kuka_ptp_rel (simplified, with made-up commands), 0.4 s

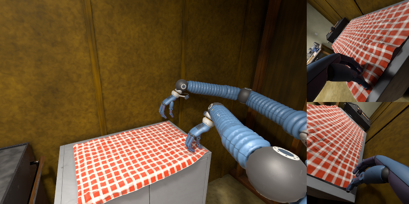R joints -26 94 45 93 98 -65 -6, 666 -720 975, -2 0 -100, 98 21 -2, 37, tips 15 15 144, 23 67 143, 6 67 142, -11 68 138. L joints 113 -18 -93 85 72 -98 113, 548 -422 917, -3 -1 -100, -98 -21 4, 35, tips 15 -17 144, 23 -67 142, 6 -67 142, -10 -68 138. Torso joints 234. Camera 796 334 1455, -2 -94 -33, -100 2 -1

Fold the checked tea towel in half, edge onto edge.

R: PTP_REL {A1 0.25, A2 -0.02, A3 0.17, A4 0.05, A5 -0.04, A6 -0.28, A7 0.07}
R: GRIP(36.9)
L: PTP_REL {A1 1.88, A2 0.64, A3 1.10, A4 0.77, A5 1.55, A6 -0.68, A7 -0.15}
L: GRIP(35.5)
L: SET_thumb({thumb_x 0.2, thumb_y 1.1, thumb_z 0.1})
SET_torso({t1 -2.0})
